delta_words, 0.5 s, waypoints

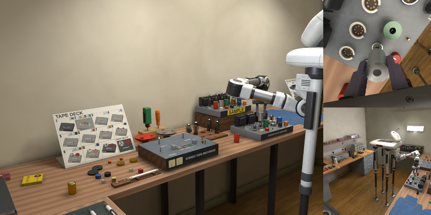R 638 458 1860, 0 100 1, 97 0 -24, 32. Base. Camera 610, -1 21 98, 100 3 0

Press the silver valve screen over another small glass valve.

R right 1 down 14 close 32 B500500500
